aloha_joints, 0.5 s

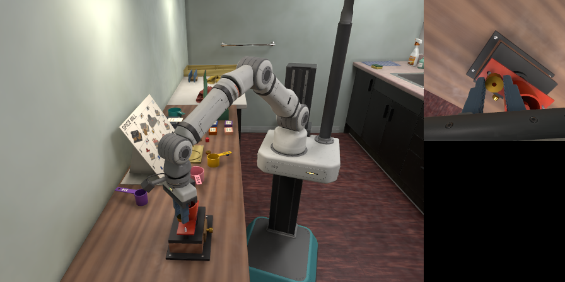R joints 20 47 69 0 64 -169, 686 -231 146, 0 0 -100, -52 -85 0, 25. Torso joints 545. Base. Camera 1231 90 704, -83 -33 -45, -36 93 -2
[0.354, 0.824, 1.205, 0.004, 1.117, -2.949, 0.23, 0.545, 0.000, 0.000, 0.000]

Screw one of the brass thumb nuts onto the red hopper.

[0.340, 0.853, 1.241, 0.004, 1.051, -2.935, 0.18, 0.545, 0.000, 0.000, 0.000]
